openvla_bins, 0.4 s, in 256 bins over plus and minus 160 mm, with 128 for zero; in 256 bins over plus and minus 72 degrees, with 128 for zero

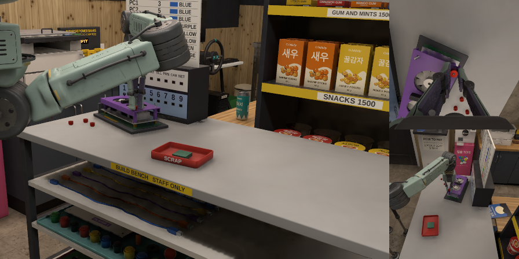R -186 -81 1331, -4 96 28, -46 24 -86, 13. Base. Camera 400, 4 -96 -29

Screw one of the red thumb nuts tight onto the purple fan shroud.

128 128 128 127 162 138 61 128 128 128
